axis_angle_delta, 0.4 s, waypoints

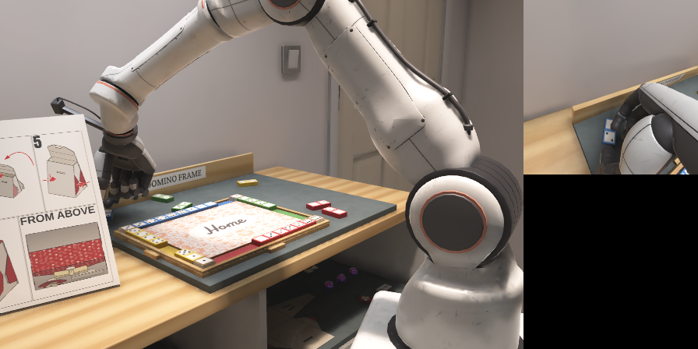R 779 -172 38, 22 22 -95, 32 -94 -14, 17, tips 24 39 154, 24 94 157, 9 62 105, -14 57 94, -30 56 85. Base. Camera 50 648 372, 39 -89 -24, -92 -40 -2

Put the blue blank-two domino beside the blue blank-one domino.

position: 0.1 -0.1 -0.2; rotation: 0.14 -0.98 -0.14 0.2; index: -0.1 -0.1 0.0; middle: 0.0 0.0 0.0; ring: 0.0 0.0 0.0; little: 0.0 0.0 -0.1
base: 0.0 0.0 0.0
